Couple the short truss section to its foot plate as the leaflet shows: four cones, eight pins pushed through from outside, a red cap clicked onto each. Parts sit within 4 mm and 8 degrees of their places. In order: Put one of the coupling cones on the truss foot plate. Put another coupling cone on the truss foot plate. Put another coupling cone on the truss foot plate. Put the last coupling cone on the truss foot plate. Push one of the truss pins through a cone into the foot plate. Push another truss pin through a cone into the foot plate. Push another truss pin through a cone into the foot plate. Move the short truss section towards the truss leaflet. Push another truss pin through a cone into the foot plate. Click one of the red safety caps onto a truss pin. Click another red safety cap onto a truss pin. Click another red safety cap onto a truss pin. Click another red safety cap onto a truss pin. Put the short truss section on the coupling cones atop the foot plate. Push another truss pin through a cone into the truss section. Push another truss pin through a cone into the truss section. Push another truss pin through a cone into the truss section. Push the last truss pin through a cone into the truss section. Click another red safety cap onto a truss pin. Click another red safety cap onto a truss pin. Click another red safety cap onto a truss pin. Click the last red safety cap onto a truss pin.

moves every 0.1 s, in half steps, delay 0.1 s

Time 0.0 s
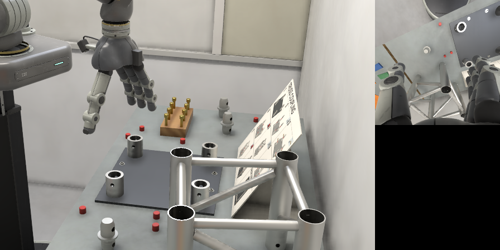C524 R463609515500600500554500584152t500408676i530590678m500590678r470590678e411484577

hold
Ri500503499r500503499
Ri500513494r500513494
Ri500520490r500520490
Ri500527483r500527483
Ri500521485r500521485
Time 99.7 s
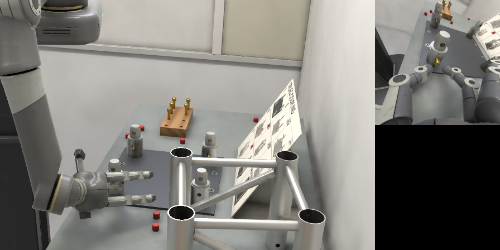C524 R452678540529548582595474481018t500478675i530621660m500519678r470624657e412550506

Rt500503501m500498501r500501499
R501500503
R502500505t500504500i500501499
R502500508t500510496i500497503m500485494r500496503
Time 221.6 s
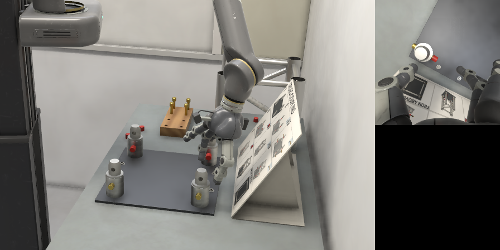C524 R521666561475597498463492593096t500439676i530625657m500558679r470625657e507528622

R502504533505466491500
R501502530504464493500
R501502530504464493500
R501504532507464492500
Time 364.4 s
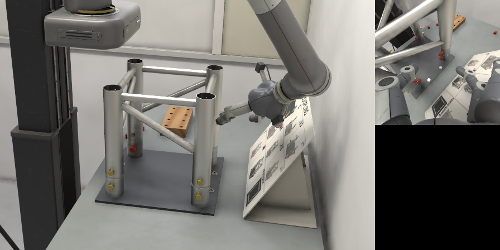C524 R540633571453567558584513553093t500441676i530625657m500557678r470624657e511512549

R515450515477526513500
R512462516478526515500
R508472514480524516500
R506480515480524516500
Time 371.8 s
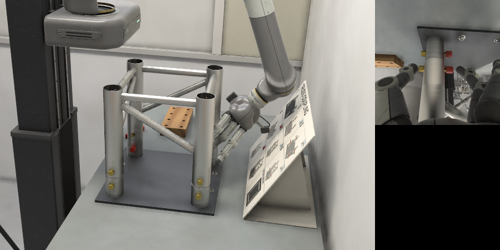C524 R525666605434574508487499401095t500439676i530625657m500557678r470624657e528529624

R530448500m500488500
R541440504500498491500t500509500m500488500
R551438512501498482500t500511500m500488500
R553440532501500478500t500511500m500488500
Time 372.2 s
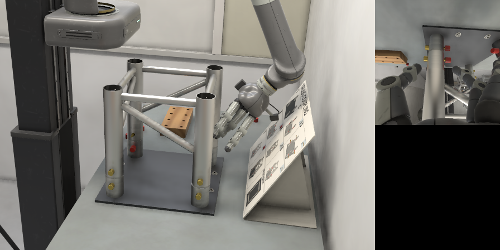C524 R532655605436576508487499401073t500450676i530625657m500546678r470624657e526520625

R556448551500504475500t500512500m500488500
R555458569501510478500t500512500m500488500
R552468579502516480500t500512500m500495500
R547478585501522485500t500505500m500495500
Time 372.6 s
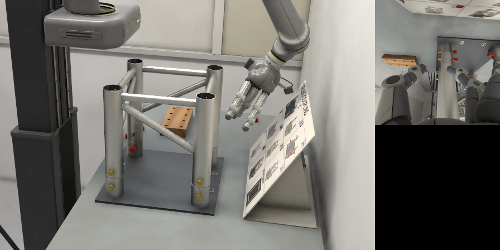C524 R543645614449586509485502401049t500460676i530625657m500533678r470624657e520507629

R540486588502524488500t500505500
R525502587504530493500t500502499i500499501m500495499
R511516584505534498500t500508498i500495504m500488496r500495504
R505524578505536503500t500502499i500500501m500497499r500500501e499520527
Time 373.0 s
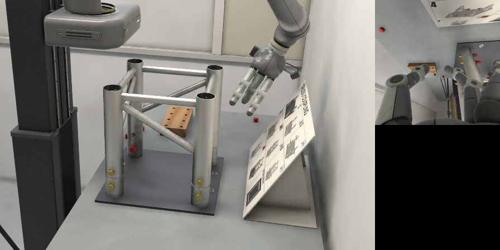C524 R553641633461590518469505405035t500469676i530625657m500527678r470624657e516504635

R503528577505536503500t500506499i500497503m500494498r500497503e499522527
R504530575505536503500t500499501i500503498m500506502r500503498
R508532573507536504500m500506502
R514534569508536507500
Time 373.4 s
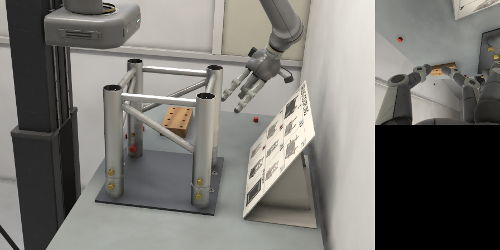C524 R554647653466589532442507419023t500474675i530623659m500520676r470623659e516509641

R518538567508536507500
R522540564508536507500
R525542559508536507500
R527544554508534507500
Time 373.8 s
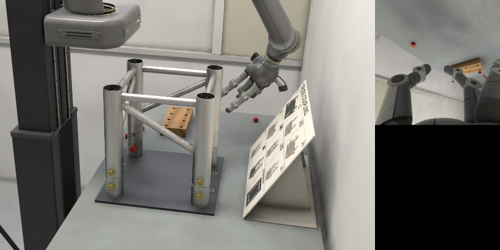C524 R558655669472585545421506438030t500472676i530625657m500526678r470625657e518517643

R529544555510534508500
R529544555510536508500
R527544554510536508500
R527544554510534508500
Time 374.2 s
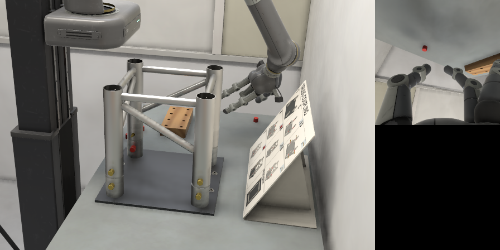C524 R565664682479580556408503461031t500472676i530625657m500526678r470625657e521529645

R528542552510534508500
R523544540508528507500
R515544527505520503500
R507536513
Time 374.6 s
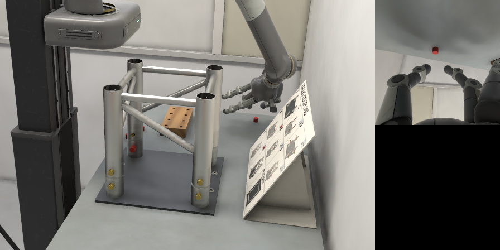C524 R571674693488575565401498484031t500472676i530625657m500526678r470625657e522541645

R504526502501504498500
R501514498
R499504497
R499500497500500500500
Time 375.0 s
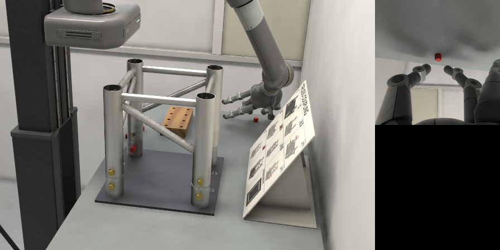C524 R572679695491574566401498489031t500472676i530625657m500526678r470625657e522546645

hold
R500500500
hold
hold
R498512499
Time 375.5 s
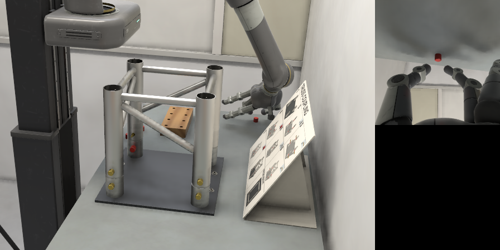C524 R572680695491574566401498489031t500472676i530625657m500526678r470625657e522546644

R496522498
R496526498
R500522500t500504500m500496500
R500518500t500510500m500495500
